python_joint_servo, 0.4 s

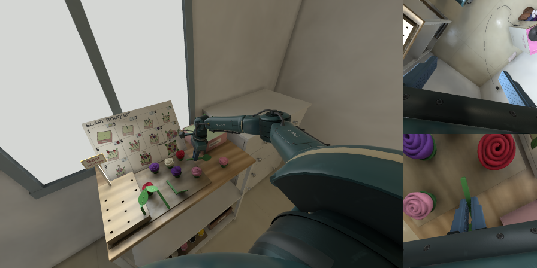R joints 70 47 -90 65 -85 66 -58, 542 -326 47, 3 21 -98, 95 -30 -4, 7. L joints 121 87 -89 133 115 -112 79, 268 337 359, 0 -1 -100, -48 88 -1, 110. Torso joints 414. Base. Head -36 37. Camera 100 -51 596, 65 -46 -60, -58 -81 0
right.servo_j([1.216, 0.820, -1.564, 1.130, -1.477, 1.152, -1.011])
right.gripper.move(0.007)
left.servo_j([2.119, 1.526, -1.555, 2.317, 2.001, -1.953, 1.373])
left.gripper.move(0.110)
torso.move(0.414)
base.move(0.000, 0.000, 0.000)
head.move(-0.621, 0.647)

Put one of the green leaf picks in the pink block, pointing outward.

right.servo_j([1.248, 0.876, -1.608, 1.238, -1.567, 1.176, -0.379])
right.gripper.move(0.000)
